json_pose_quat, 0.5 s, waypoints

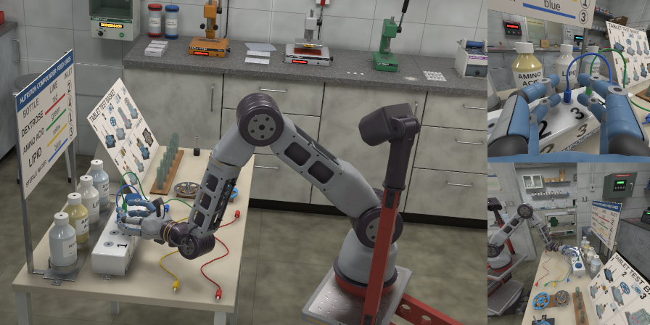R 953 213 106, 99 -14 -2, -14 -99 9, 26, tips 19 -21 146, 18 21 146, -18 21 147, -18 -21 147. Base. Camera -1 1514 1025, 38 -82 -42, -89 -45 7
{"arm": {"position": [0.953, 0.213, 0.106], "rotation": [0.081, 0.712, -0.019, 0.697], "gripper": 0.026, "thumb": [0.019, -0.021, 0.146], "index": [0.018, 0.021, 0.146], "middle": [-0.018, 0.021, 0.147], "ring": [-0.018, -0.021, 0.147]}, "base": [0.000, 0.000, 0.000]}

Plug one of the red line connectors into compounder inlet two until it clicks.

{"arm": {"position": [0.856, 0.227, 0.133], "rotation": [0.069, 0.812, -0.183, 0.551], "thumb": [0.019, -0.021, 0.147], "index": [0.018, 0.022, 0.147]}}
